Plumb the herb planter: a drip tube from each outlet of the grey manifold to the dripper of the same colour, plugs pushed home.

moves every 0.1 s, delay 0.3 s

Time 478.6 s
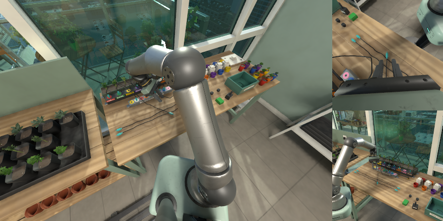C555 R497628363560577480468501405023e511538312 E511556

R509540499498495491500
R503527500499497495500
R500514500
R500506500
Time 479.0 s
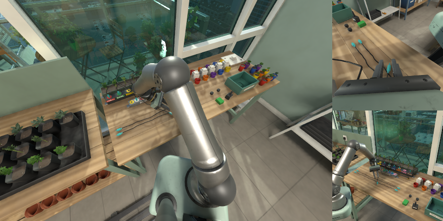C555 R509647360579559485482500402023e504547318 E511556

hold
hold
R500501499
R500505499500501500500
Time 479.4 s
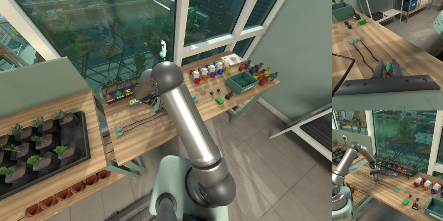C555 R510653361581557486483500401023e501552322 E511556

R500510500500502500500
R501514500500502500500
R501516500500502500500
R500512500
R500507500
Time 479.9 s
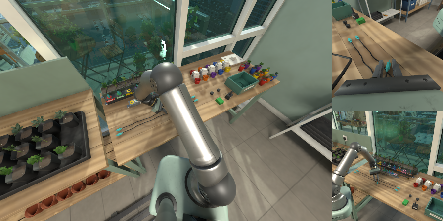C555 R510655360581557485482500402023e500554323 E511556

hold
hold
R500502499500500501477
hold
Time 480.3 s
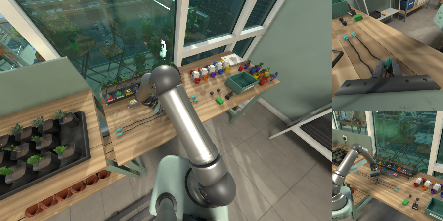C555 R510660360581557484480500402023e499557325 E511556

hold
hold
hold
hold
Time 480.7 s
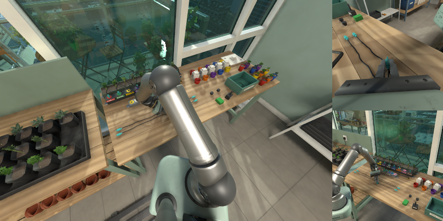C555 R510660360581557484480501402012e499557325 E511556

R499493499
R497481500500502503500
R497464501502507510500
R497451503504512517500
R497445503507516522500
R496446505509518524500
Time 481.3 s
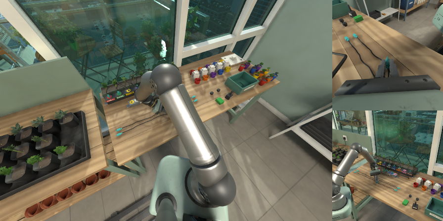C555 R509656360579559483479501402012e501554323 E511556

R496447509511518524500
R495450515512518523500
R493456524514517522500
R491463532516517521500
